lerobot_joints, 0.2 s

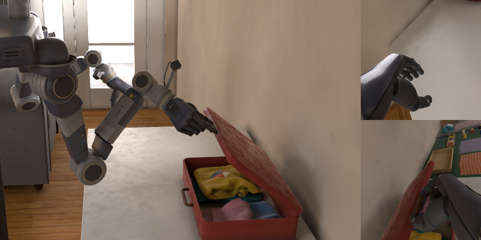R joints -20 23 13 116 -59 -91 103, 506 -323 266, 81 -22 -54, -26 -97 1, 29, tips 16 16 124, 16 75 125, 6 45 63, -10 43 56, -22 42 51. L joints 84 41 -78 116 51 -81 -8, 427 265 122, 0 0 -100, -92 40 0, 50, tips 14 -15 124, 21 -79 125, 4 -80 125, -13 -79 121, -28 -82 109. Torso joints 550. Base. Camera -180 -1695 858, 37 86 -35, 92 -39 2
{"right_j1.pos": -20.0, "right_j2.pos": 23.3, "right_j3.pos": 13.1, "right_j4.pos": 115.9, "right_j5.pos": -58.7, "right_j6.pos": -90.6, "right_j7.pos": 103.4, "right_grip.pos": 30, "right_thumb_x.pos": 15.9, "right_thumb_y.pos": 16.0, "right_thumb_z.pos": 124.3, "right_index_x.pos": 16.1, "right_index_y.pos": 74.6, "right_index_z.pos": 125.2, "right_middle_x.pos": 6.3, "right_middle_y.pos": 44.7, "right_middle_z.pos": 63.0, "right_ring_x.pos": -10.0, "right_ring_y.pos": 43.1, "right_ring_z.pos": 56.1, "right_little_x.pos": -21.8, "right_little_y.pos": 41.6, "right_little_z.pos": 50.6, "left_j1.pos": 84.4, "left_j2.pos": 40.6, "left_j3.pos": -77.5, "left_j4.pos": 116.1, "left_j5.pos": 51.3, "left_j6.pos": -80.7, "left_j7.pos": -8.2, "left_grip.pos": 52, "left_thumb_x.pos": 14.5, "left_thumb_y.pos": -14.8, "left_thumb_z.pos": 124.2, "left_index_x.pos": 20.9, "left_index_y.pos": -79.3, "left_index_z.pos": 125.2, "left_middle_x.pos": 3.7, "left_middle_y.pos": -79.7, "left_middle_z.pos": 125.2, "left_ring_x.pos": -12.8, "left_ring_y.pos": -79.5, "left_ring_z.pos": 121.3, "left_little_x.pos": -27.7, "left_little_y.pos": -81.9, "left_little_z.pos": 109.3, "t1.pos": 550.1, "forward.pos": 0.0, "left.pos": 0.0, "turn_left.pos": 0.0}

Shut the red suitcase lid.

{"right_j1.pos": -20.7, "right_j2.pos": 20.6, "right_j3.pos": 13.0, "right_j4.pos": 117.0, "right_j5.pos": -58.7, "right_j6.pos": -90.4, "right_j7.pos": 105.2, "right_grip.pos": 14, "right_thumb_x.pos": 17.8, "right_thumb_y.pos": 46.1, "right_thumb_z.pos": 116.4, "right_index_x.pos": 18.4, "right_index_y.pos": 47.2, "right_index_z.pos": 117.3, "right_middle_x.pos": 6.3, "right_middle_y.pos": 44.7, "right_middle_z.pos": 62.9, "right_ring_x.pos": -10.1, "right_ring_y.pos": 42.9, "right_ring_z.pos": 55.9, "right_little_x.pos": -21.4, "right_little_y.pos": 41.6, "right_little_z.pos": 50.6, "left_j1.pos": 84.4, "left_j2.pos": 40.6, "left_j3.pos": -77.5, "left_j4.pos": 116.2, "left_j5.pos": 51.2, "left_j6.pos": -80.8, "left_j7.pos": -8.2, "left_grip.pos": 52, "left_thumb_x.pos": 14.7, "left_thumb_y.pos": -15.2, "left_thumb_z.pos": 124.2, "left_index_x.pos": 20.9, "left_index_y.pos": -79.5, "left_index_z.pos": 125.2, "left_middle_x.pos": 3.7, "left_middle_y.pos": -79.8, "left_middle_z.pos": 125.1, "left_ring_x.pos": -12.7, "left_ring_y.pos": -79.7, "left_ring_z.pos": 121.3, "left_little_x.pos": -27.9, "left_little_y.pos": -81.4, "left_little_z.pos": 109.3, "t1.pos": 550.1, "forward.pos": 0.0, "left.pos": 0.1, "turn_left.pos": 0.0}
